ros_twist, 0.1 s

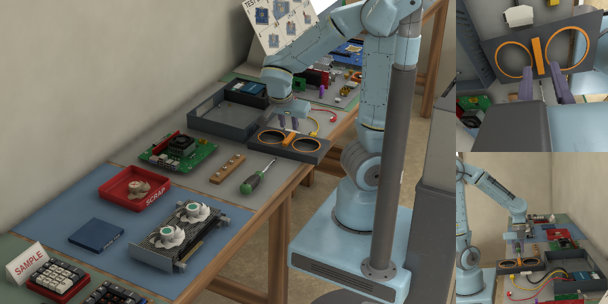R 328 -43 85, 2 -29 -96, -100 -8 0, 26. Camera -427 1463 1017, 45 -72 -52, -85 -52 -2

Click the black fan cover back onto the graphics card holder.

twist: {linear: {x: 0.000, y: -0.003, z: -0.050}, angular: {x: 0.00, y: 0.00, z: 0.00}}
gripper: {position: 0.026}
